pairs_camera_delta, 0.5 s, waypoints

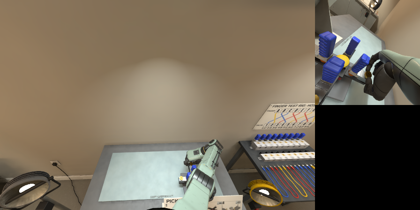R 262 462 887, -1 80 60, -100 -6 7, 6, tips 16 39 128, 29 74 131, 8 53 89, -13 50 79. Base. Camera 1010, 0 -80 -60

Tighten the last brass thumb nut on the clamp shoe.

position x=+0 y=+0 z=+0 grip=+6 thumb thumb_x=+8 thumb_y=-4 thumb_z=+0 index index_x=-5 index_y=+6 index_z=+0 middle middle_x=+0 middle_y=+0 middle_z=+0 ring ring_x=+0 ring_y=+0 ring_z=-1 | base forward=+0 left=+0 turn_left=+0.0
